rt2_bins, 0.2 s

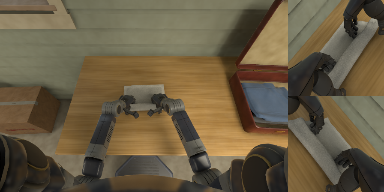R 450 -69 820, 0 1 -100, 92 39 0, 64, tips 15 9 125, 21 87 126, 4 88 125, -12 86 121, -28 88 109. L 438 91 820, 0 0 -100, -94 35 0, 63, tips 15 -10 124, 21 -87 126, 4 -88 125, -13 -87 122, -27 -87 110. Base. Head 1 60. Camera 99 1 1560, 50 1 -87, 2 -100 0

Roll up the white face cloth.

0 127 128 129 128 128 128 96 128 130 128 128 126 128 128 127 128 128 127 128 128 126 128 127 129 128 128 128 128 98 128 127 128 128 130 128 128 130 128 128 130 128 128 130 128 128 128 128 128 128
